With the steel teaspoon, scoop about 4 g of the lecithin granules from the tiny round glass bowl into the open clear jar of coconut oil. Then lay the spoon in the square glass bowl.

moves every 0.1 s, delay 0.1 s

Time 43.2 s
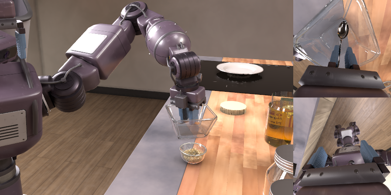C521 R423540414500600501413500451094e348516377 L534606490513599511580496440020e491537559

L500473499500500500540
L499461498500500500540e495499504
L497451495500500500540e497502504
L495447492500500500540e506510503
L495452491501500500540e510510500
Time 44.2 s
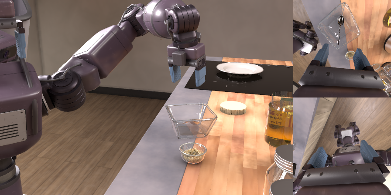C521 R423540414500600501413500451094e348516377 L531573486513599510580496440070e492539560

hold
hold
hold
hold
hold
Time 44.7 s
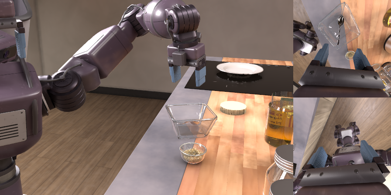C521 R423540414500600501413500451094e348516377 L531573486513599510580496440070e492539560

hold
hold
hold
L500500500
hold
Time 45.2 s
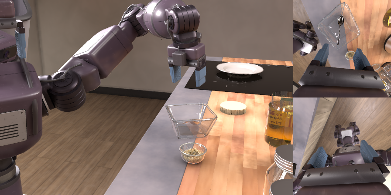C521 R423540414500600501413500451094e348516377 L531573486513599510580496440070e492539560

hold
hold
hold
hold
hold
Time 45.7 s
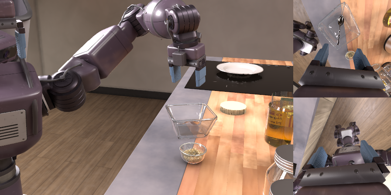C521 R423540414500600501413500451094e348516377 L531573486513599510580496440070e492539560

hold
hold
hold
hold
hold
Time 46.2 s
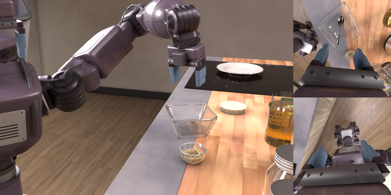C521 R423540414500600501413500451094e348516377 L531573486513599510580496440070e492539560

done
